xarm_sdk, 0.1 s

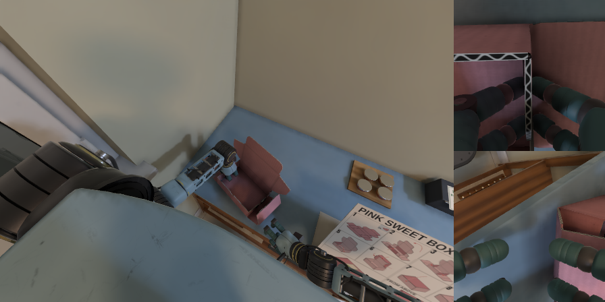R 264 -67 53, 23 59 -77, 27 72 64, 28, tips 19 -22 109, 19 22 109, -19 22 109, -19 -22 109. L 409 201 18, 8 -3 -100, 36 93 0, 0, tips 19 6 130, 19 -8 129, -19 -5 126, -19 9 128. Base. Head 30 58. Camera 107 32 777, 46 27 -85, 50 -87 0
right.set_servo_cartesian([263.5, -66.6, 52.6, 140.5, 0.1, 159.2])
right.set_gripper_position(210)
right.move_thumb(18.6, -22.2, 108.9)
right.move_index(18.6, 21.7, 109.2)
right.move_middle(-18.6, 22.1, 109.0)
right.move_ring(-18.6, -22.1, 109.2)
left.set_servo_cartesian([409.4, 200.7, 18.1, 179.8, 4.6, 158.7])
left.set_gripper_position(0)
left.move_thumb(18.6, 6.2, 129.7)
left.move_index(18.6, -7.8, 129.3)
left.move_middle(-18.6, -5.1, 125.9)
left.move_ring(-18.6, 9.0, 128.0)
base.move(0.0, 0.0, 0.0)
head.move(30.1, 58.1)

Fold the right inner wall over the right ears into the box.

right.set_servo_cartesian([306.4, -70.9, 29.9, 140.2, 0.1, 159.2])
right.set_gripper_position(218)
right.move_thumb(18.6, -22.6, 109.1)
right.move_index(18.6, 22.3, 109.7)
right.move_middle(-18.6, 23.0, 109.5)
right.move_ring(-18.6, -23.1, 109.7)
left.set_servo_cartesian([408.7, 199.6, 8.1, 180.3, 4.9, 158.9])
left.move_thumb(16.7, -0.9, 127.7)
left.move_index(18.6, 3.0, 124.9)
left.move_middle(-18.6, 3.7, 121.5)
left.move_ring(-18.6, -2.1, 122.8)
base.move(0.1, 0.0, 0.0)
